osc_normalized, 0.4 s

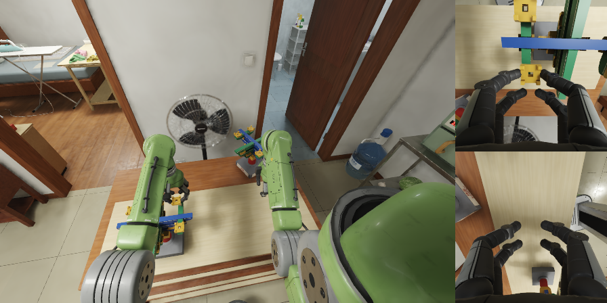R 434 -360 1050, 0 1 -100, -96 27 0, 32, tips 19 -24 147, 18 24 147, -18 24 147, -18 -24 147. L 530 -16 1078, -1 1 -100, 28 96 1, 28, tips 19 21 147, 18 -23 147, -18 -15 145, -18 15 145. Base. Head -25 45. Camera 108 -37 1689, 64 -30 -70, -42 -91 0

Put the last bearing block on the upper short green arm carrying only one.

[0.000, 0.000, 0.000, 0.000, 0.000, 0.000, 0.50, 0.000, 0.000, 0.000, 0.000, 0.000, 0.000, 0.000, 0.000, 0.000, 0.000, 0.000, 0.000, -0.007, -0.051, -0.033, 0.000, 0.000, 0.000, 0.80, 0.000, 0.023, 0.007, 0.000, -0.030, 0.012, 0.000, -0.034, 0.007, 0.000, 0.034, 0.007, 0.000, 0.000, 0.000, 0.000, 0.000]
